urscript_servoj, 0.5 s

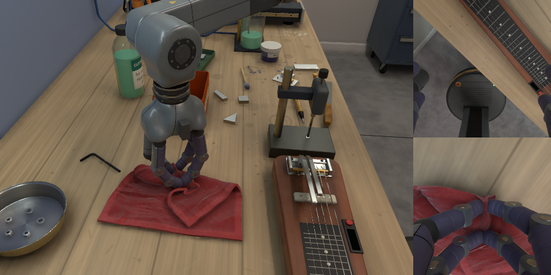R joints 54 70 -59 70 -100 83 10, 617 -545 31, 0 -1 -100, -97 23 0, 2, tips 22 -7 177, 22 15 178, -22 7 176, -22 -6 176. L joints 101 20 -89 74 -82 97 -35, 615 -44 275, 0 0 -100, 0 -100 0, 151, tips 22 88 176, 22 -88 176, -22 -88 176, -22 88 176. Torso joints 611. Camera 885 -134 504, -50 -60 -62, -77 64 1
servoj([0.9495, 1.2303, -1.0324, 1.2188, -1.7414, 1.4514, 0.1796]) # right
rq_move(251) # right
set_thumb([0.022, -0.007, 0.177]) # right
set_index([0.022, 0.015, 0.178]) # right
set_middle([-0.022, 0.007, 0.176]) # right
set_ring([-0.022, -0.006, 0.176]) # right
servoj([1.7556, 0.3427, -1.5570, 1.2983, -1.4226, 1.6910, -0.6043]) # left
rq_move(0) # left
set_thumb([0.022, 0.088, 0.176]) # left
set_index([0.022, -0.088, 0.176]) # left
set_middle([-0.022, -0.088, 0.176]) # left
set_ring([-0.022, 0.088, 0.176]) # left
set_torso([0.611])

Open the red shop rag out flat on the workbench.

servoj([0.9492, 1.2150, -1.0378, 1.2311, -1.7458, 1.4539, 0.2047]) # right
rq_move(255) # right
set_thumb([0.022, 0.002, 0.172]) # right
set_index([0.022, 0.000, 0.172]) # right
set_middle([-0.022, -0.005, 0.172]) # right
set_ring([-0.022, 0.004, 0.171]) # right
servoj([1.7554, 0.3413, -1.5572, 1.2947, -1.4225, 1.6911, -0.6065]) # left
